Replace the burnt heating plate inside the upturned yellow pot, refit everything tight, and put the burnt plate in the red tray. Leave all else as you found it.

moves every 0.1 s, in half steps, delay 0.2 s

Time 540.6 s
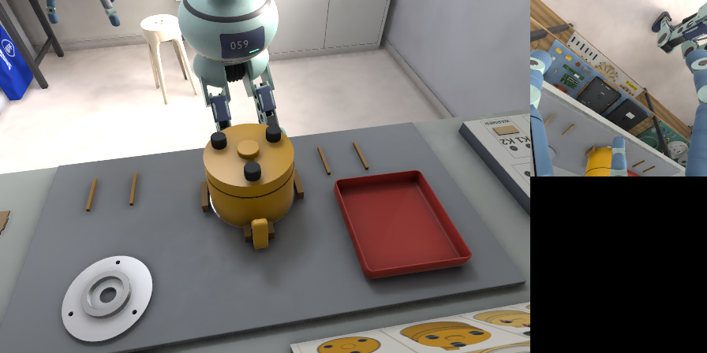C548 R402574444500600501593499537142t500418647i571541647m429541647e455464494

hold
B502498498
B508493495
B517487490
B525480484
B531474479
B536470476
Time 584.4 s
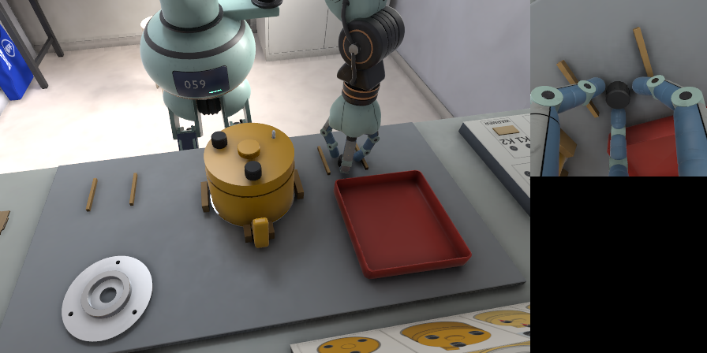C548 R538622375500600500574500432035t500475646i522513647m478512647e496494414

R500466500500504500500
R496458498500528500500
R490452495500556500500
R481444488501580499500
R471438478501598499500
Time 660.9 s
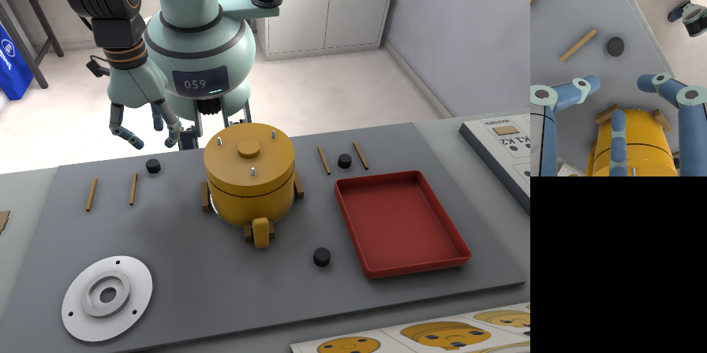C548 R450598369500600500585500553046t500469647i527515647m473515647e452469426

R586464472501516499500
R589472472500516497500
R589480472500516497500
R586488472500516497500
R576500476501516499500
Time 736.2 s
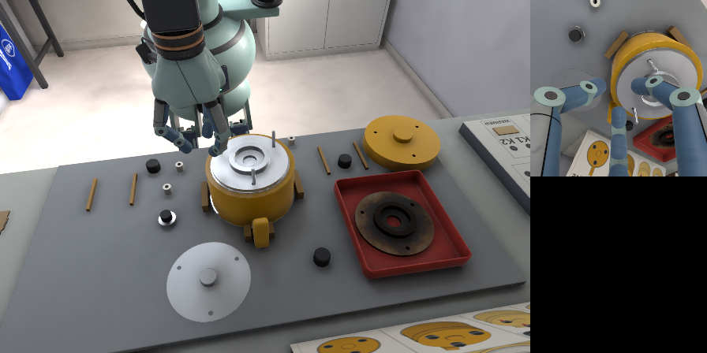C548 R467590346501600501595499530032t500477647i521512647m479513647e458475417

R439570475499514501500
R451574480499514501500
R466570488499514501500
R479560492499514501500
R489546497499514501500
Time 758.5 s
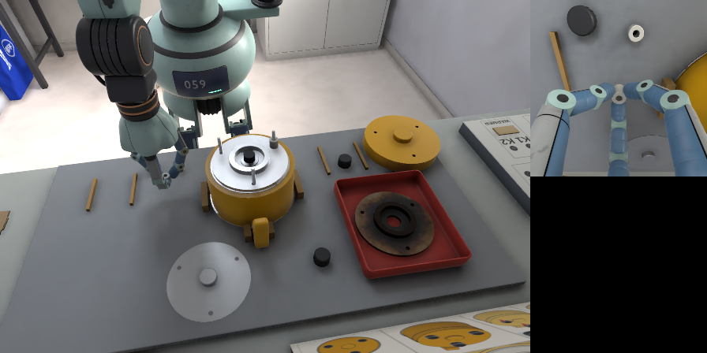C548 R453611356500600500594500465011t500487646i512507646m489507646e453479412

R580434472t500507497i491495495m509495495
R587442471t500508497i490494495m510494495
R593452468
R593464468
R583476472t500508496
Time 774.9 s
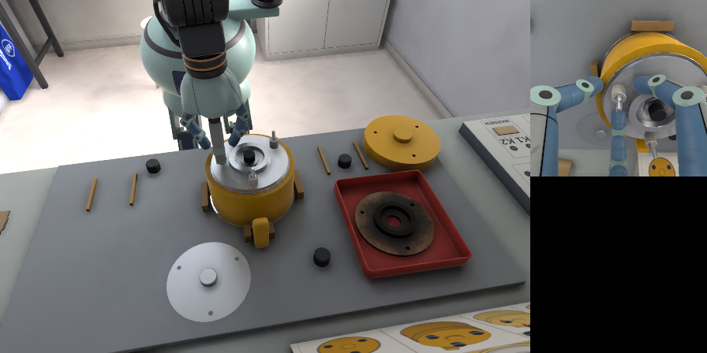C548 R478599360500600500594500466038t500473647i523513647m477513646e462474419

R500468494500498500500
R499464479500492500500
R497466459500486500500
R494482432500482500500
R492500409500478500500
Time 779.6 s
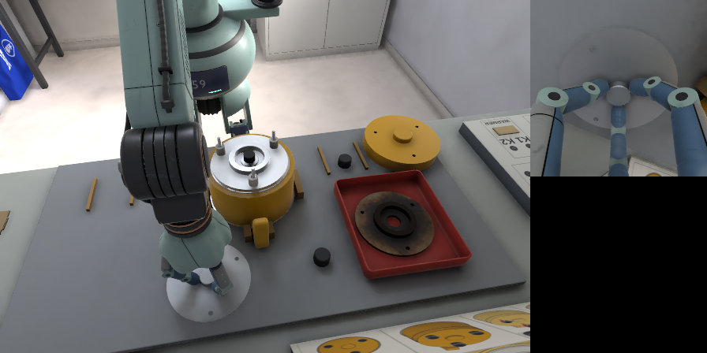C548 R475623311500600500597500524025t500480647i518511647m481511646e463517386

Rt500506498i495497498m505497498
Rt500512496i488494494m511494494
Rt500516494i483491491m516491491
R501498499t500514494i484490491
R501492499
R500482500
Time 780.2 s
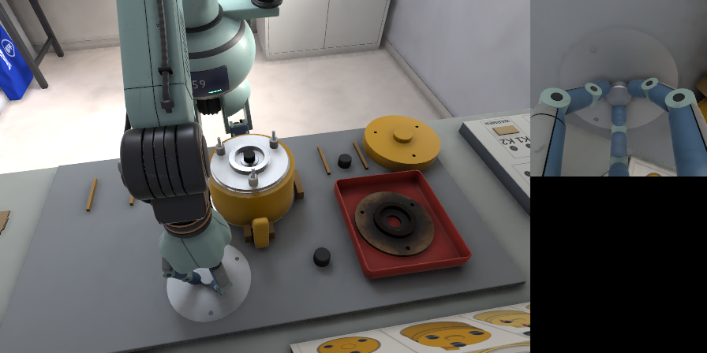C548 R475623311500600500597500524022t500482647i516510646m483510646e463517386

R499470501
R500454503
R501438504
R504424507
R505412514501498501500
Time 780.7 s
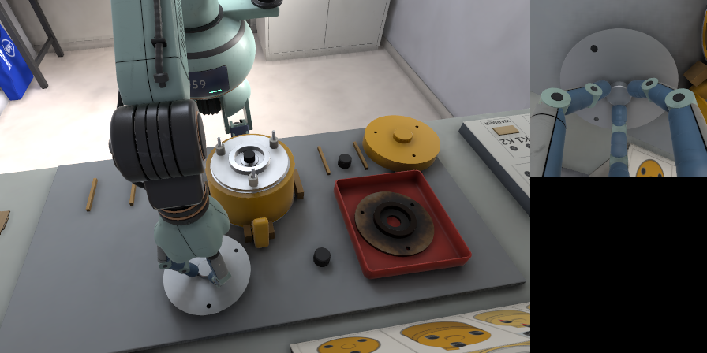C548 R475613312500600500597500524022t500482647i516510646m483510646e462511389

R508406523
R513406534
R518414549
R523428563
R529442575
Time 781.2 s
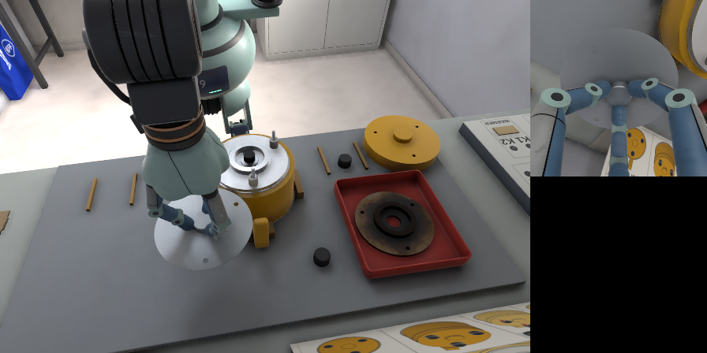C548 R479587321500600500597500525022t500482647i516510646m483510646e463493400

R532466585
R534488592
R534510592
R531524583
R525530567
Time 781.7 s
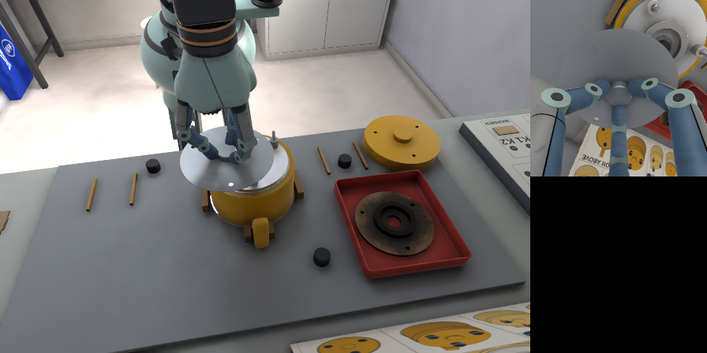C548 R486582343500600499597500525022t500482647i516510646m483510646e464477417

R519532550501498499500m515492492
R512530533
R505522517
R503512506
hold
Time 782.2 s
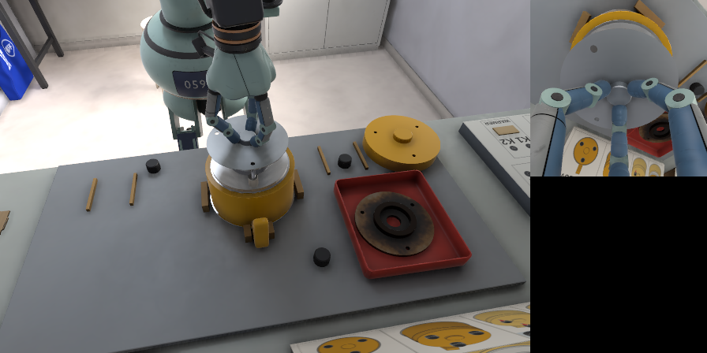C548 R490590356500600500597500526022t500482647i516510646m484511646e466474421

hold
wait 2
R497502500501502501500
R497504500
R499506499500502500500
R500506500
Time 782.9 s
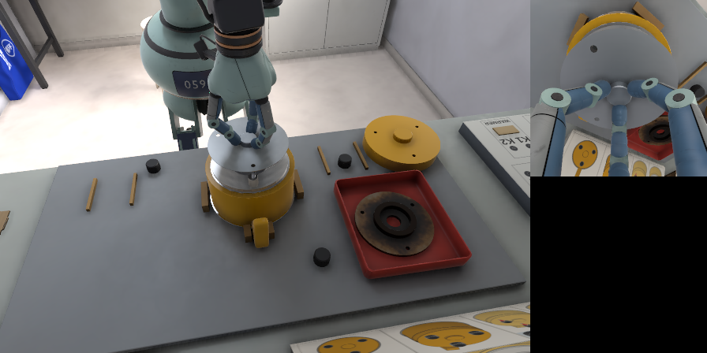C548 R490591356500600501597500525022t500482647i516510646m484511646e466474420

R500508500
R500510500
R500512500
R500510500
R500510500
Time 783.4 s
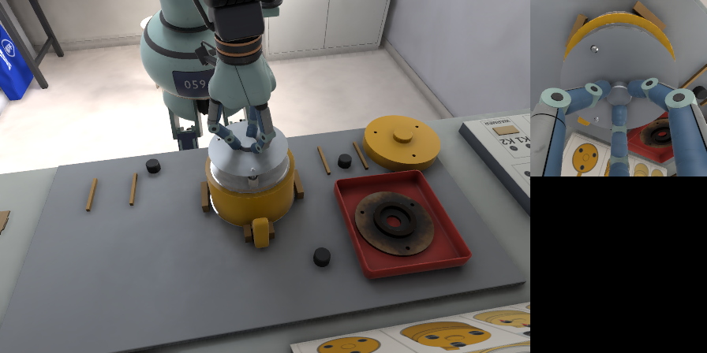C548 R490593356500600500597500524022t500482647i516510646m484511646e466475419

R500510500
R500508500
R500506500t500513494i484490491m514492493
R500504500
R500502500
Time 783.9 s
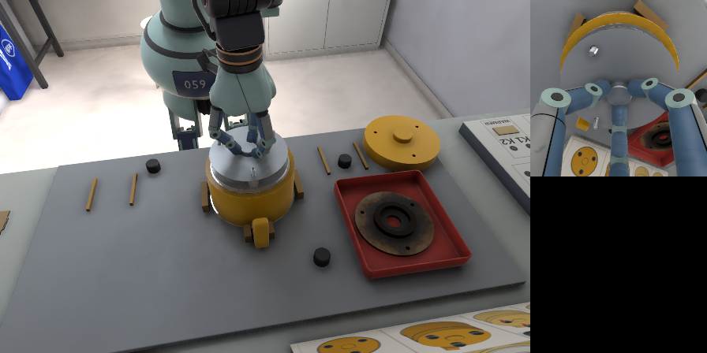C548 R490596356500600500597500524022t500482646i516510646m484511646e467476418

R500502500
R500502500
R500504500
hold
R500500500
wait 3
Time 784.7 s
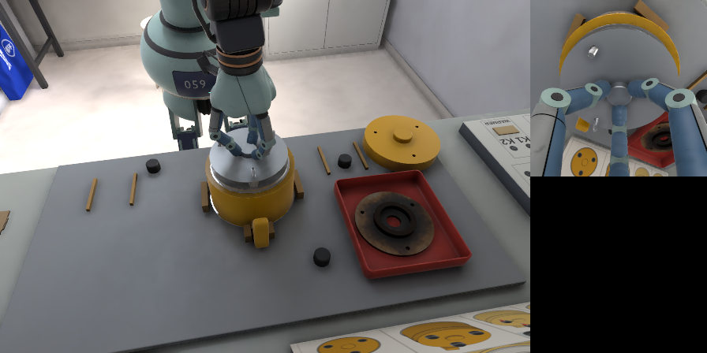C548 R490596356500600500597500524023t500481646i517511646m483511646e467477417

hold
hold
Rt500509496i489493494m509495496
Rt500502499i497498499m502499499
R500498500t500498500i501501500m499501500
Rt500496500i503502500m497502500
Rt500493500i506503500m495503500
Rt500489500i510505500m490505500
Rt500492500i507503500m493503500
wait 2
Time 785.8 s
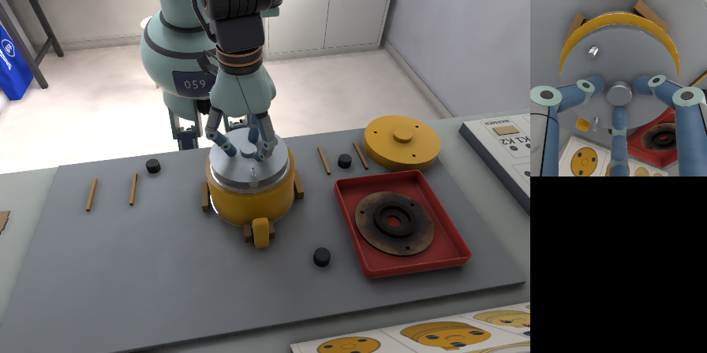C548 R490596356500600500597500524044t500470647i526515647m474515646e467477418

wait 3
R500498500
R500494500
R500490500
R500482500
R504474502
R515468508
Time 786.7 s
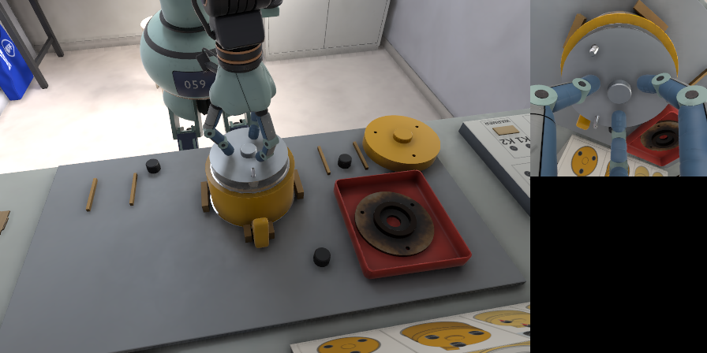C548 R490594356500600500597500524046t500469647i527515647m473516646e466476419

R531468512
R556478522
R575492528
R588504533
R594512536
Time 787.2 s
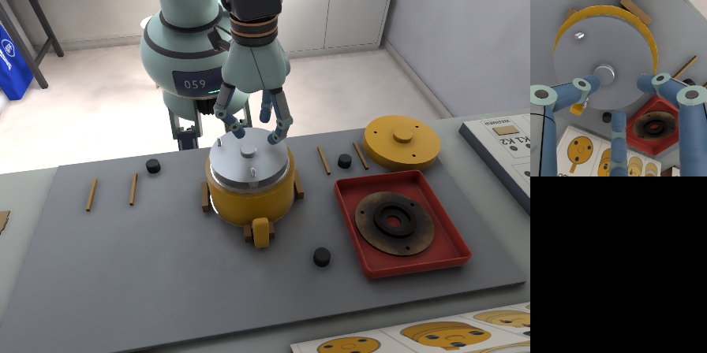C548 R500587359500600500597500524046t500469647i527515647m473516646e470473423

R594520536
R591524536
R589526534
R591528533
R589532534
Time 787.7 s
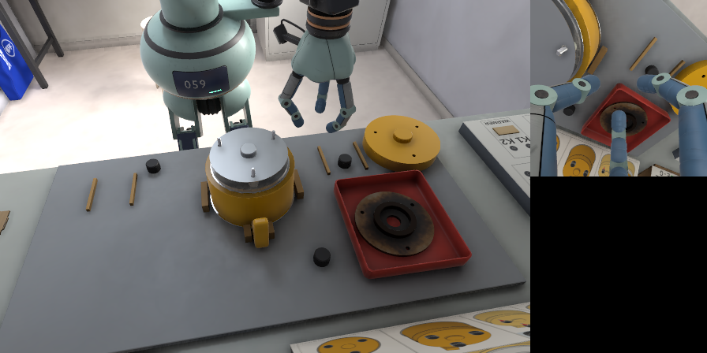C548 R525592370499600500597501524046t500469647i527515647m473516646e482478423

R589534534
R588534533
R585536533
R585538533
R581538531
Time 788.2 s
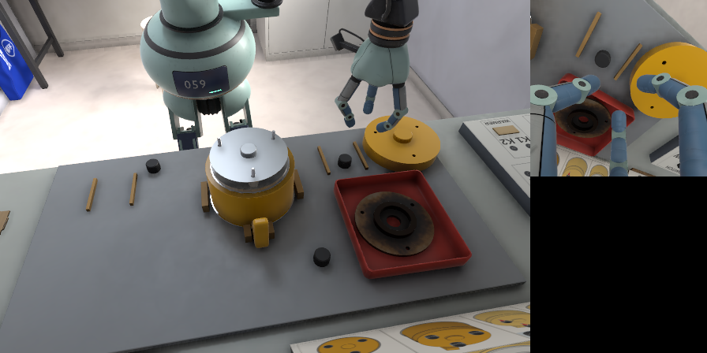C548 R551602380499600500597501525046t500469647i527515647m473516646e497487423

R566536526
R550532519
R534526512
R520520506
R508510503
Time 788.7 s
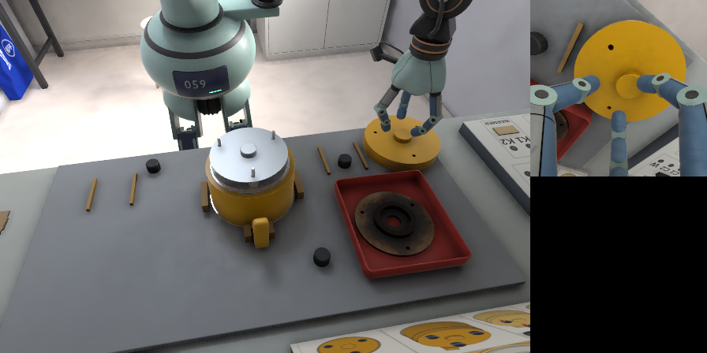C548 R568611387499600500597501524046t500469647i527515647m473516646e509497424

hold
R500500500
hold
hold
R500504500499498499500
R499508499
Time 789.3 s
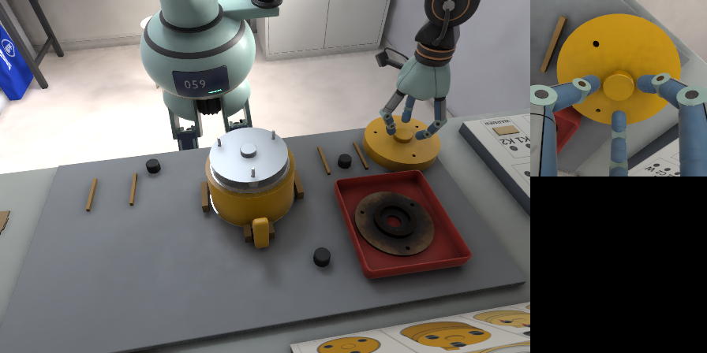C548 R569613387499600500597501524046t500469647i527515647m473516646e510498424

R499510499
R500510500
R500510500
R500510500
R500508500
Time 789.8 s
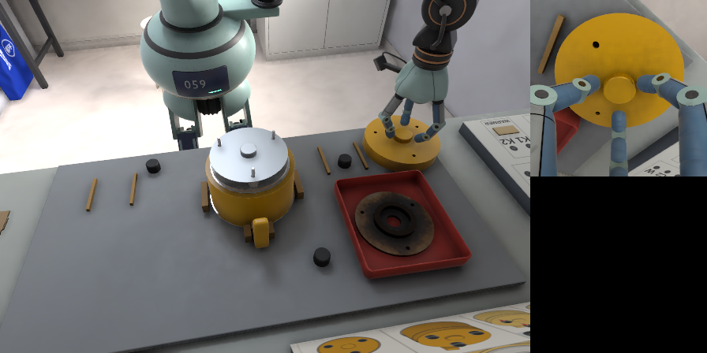C548 R569615387500600500597500525046t500469647i527515647m473516646e510499423

R500506500
R500506500
R500506500
hold
R500504500
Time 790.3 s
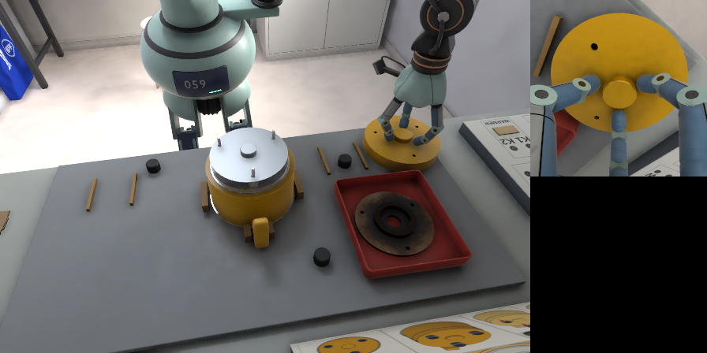C548 R569617387500600500597500525046t500469647i527515647m473516646e511500423

hold
R500500500
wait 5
Rt500505500i496498500m504498500
hold
Rt500505500i496498500m504498500
Rt500505500i496498500m504498500
Rt500505500i496498500m504498500
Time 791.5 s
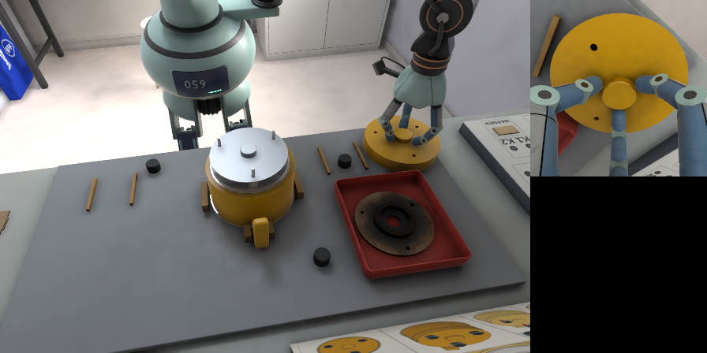C548 R569617387500600500597500525038t500473647i524514646m476514646e510500423

Rt500499500i501500500m504497500
Rt500504498i496497498m503497498
Rt500510496i488493495m510493495
Rt500515494i482490492m515491492
Rt500512496i486492494m512493495
R500498500
R500492500i487491494
R499484499t500512495m513493494
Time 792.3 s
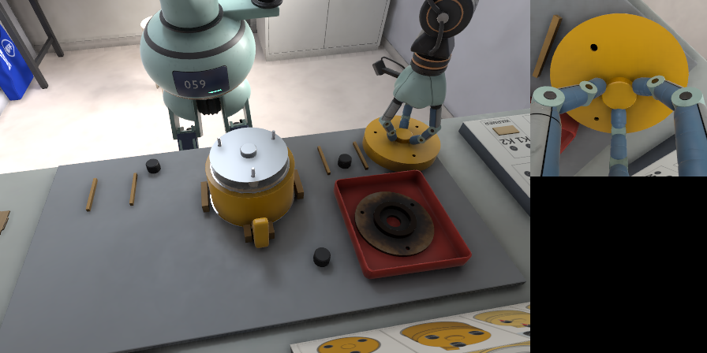C548 R569617387500600500597500525032t500476646i521513646m479512646e510500423

R490474495i486490494m514493494
R480464494i486490493
R468452489t500513495i485489493m515491493
R457442483t500514494i482488491m516490492
R444434478t500515493i481488490m517490491
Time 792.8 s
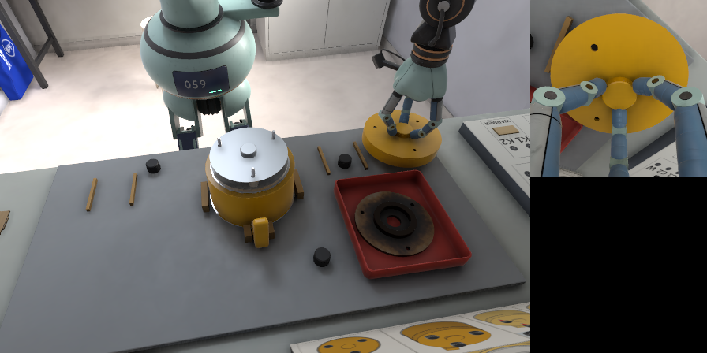C548 R566610386500600499597500525032t500477646i522513646m480512646e506494424

R437430477
R433428475
R432430474
R432432474
R429432473
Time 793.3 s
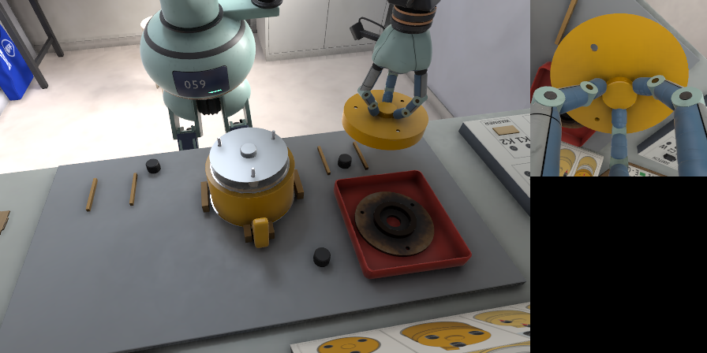C548 R548590379501600499597499525032t500477646i522513646m480512646e491480426

R427436472
R427438472
R425442472
R423444470
R419450469
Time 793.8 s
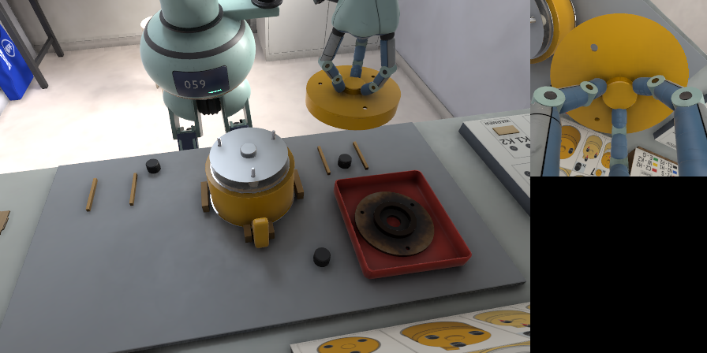C548 R530574371501600500597499525032t500477646i522513646m480512646e476471430

R416456469
R413466466
R413480466
R415508467
R422536469
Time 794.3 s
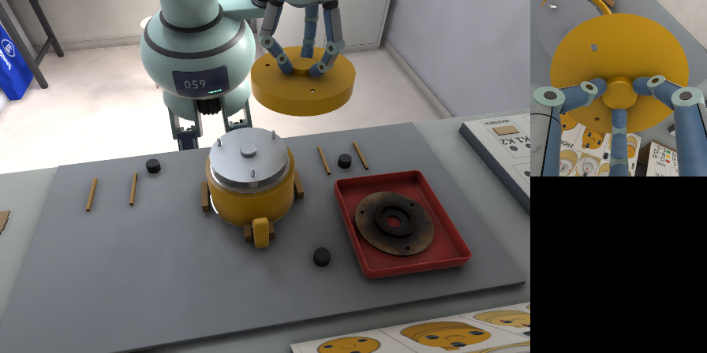C548 R505562361501600500597499525032t500477646i522513646m480512646e466467433

R443564477
R464582485
R483580491
R494568497
R497552500
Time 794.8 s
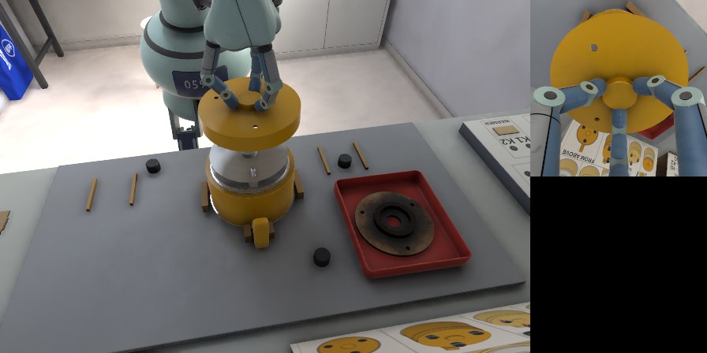C548 R491579355501600500597499525032t500477646i522513646m480512646e464471425

R499542501i481487490
R500530500
R501520499
R500510500
hold
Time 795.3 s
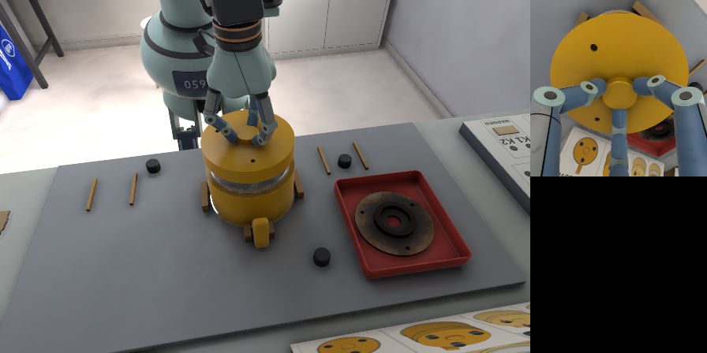C548 R491589355500600500597500525032t500477646i522513646m481512646e466474421

hold
R501500501
R500502500503502500500
R500502500504504502500
R500504500
R501506499
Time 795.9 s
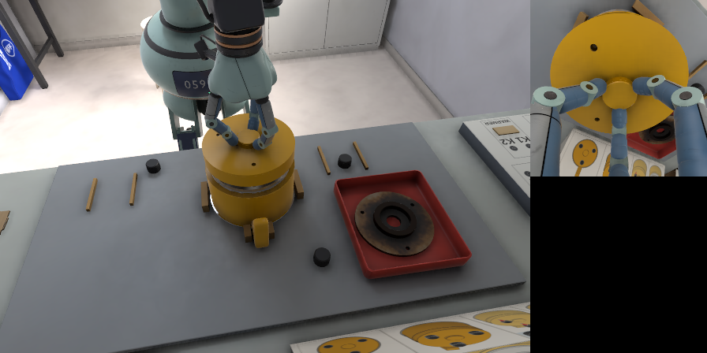C548 R491590356500600502597500524032t500477646i522513646m481512646e466475420

R500508500
R500508500
R500510500
R500510500
R500510500
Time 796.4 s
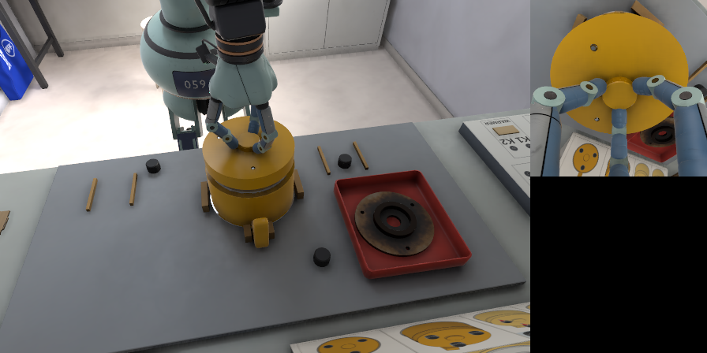C548 R491593355500600502597500524032t500477646i522513646m481512646e467476419

R500510500
R500508500
R500506500
R500504500
R500502500
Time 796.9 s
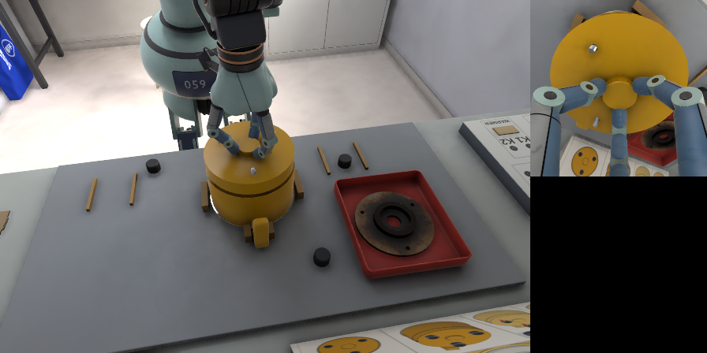C548 R491595355500600502597500524032t500477646i522513646m481512646e467477417

R500502500
R500502500
R500504500
hold
R500500500
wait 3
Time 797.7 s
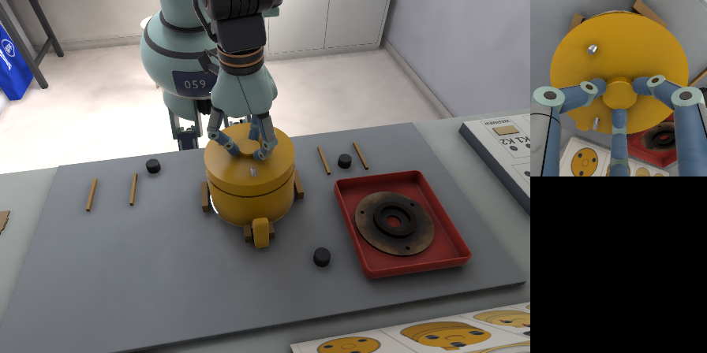C548 R491596355500600502597500524033t500476646i522513646m480512646e467477417

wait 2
Rt500509497i489491495m510494496
Rt500501499i498498499m502499499
R500498500t500498500i501501500m499501500
Rt500497500i503502500m497502500
Rt500497500
hold
Rt500498500m498501500
Rm498501500
Rt500499500
Rm498500500
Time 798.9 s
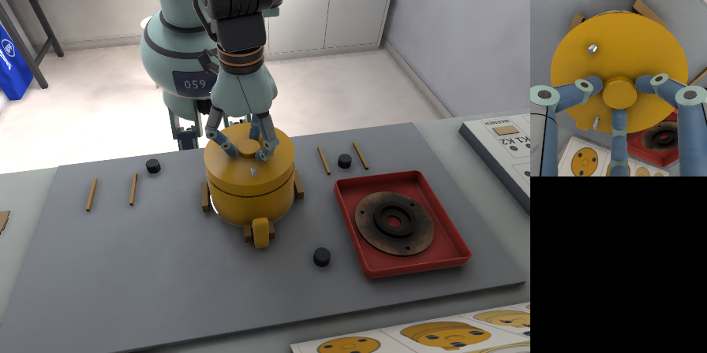C548 R491595355500600502597500524042t500471646i525515647m475515646e467477417

R500498500
R500494500
R500488500
R500478500
R491474503
R476476509500502500500
R454482515500504500500
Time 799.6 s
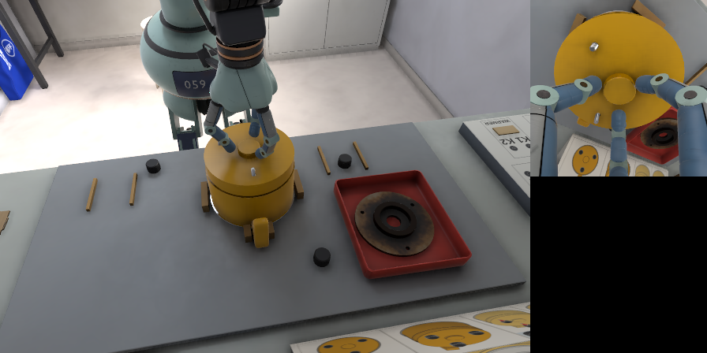C548 R490591356500600502597500524043t500471646i525515647m475515646e466475419

R434494523500506500500
R421504527500506500500
R414512528500506500500
R411520531500506500500
R413526529499506501500
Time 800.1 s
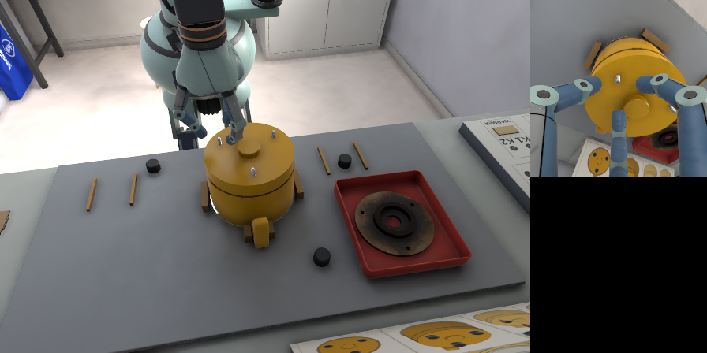C548 R474590361500600501598499519043t500471646i525515647m474515646e458470425

R414532528499506501500
R416540527500508503500
R423548526500508503500
R430556524500506500500
R441560519500506500500
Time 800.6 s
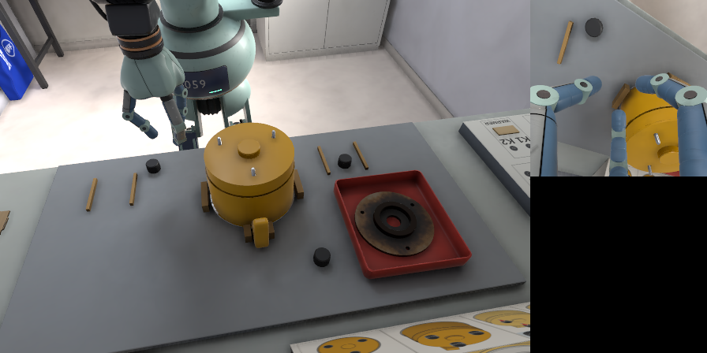C548 R449600369500600500599500512043t500471646i525515647m474515646e451470424

R461560511500506503500
R477552508500506503500
R490540504499504501500
R496526501499504501500
R499514501
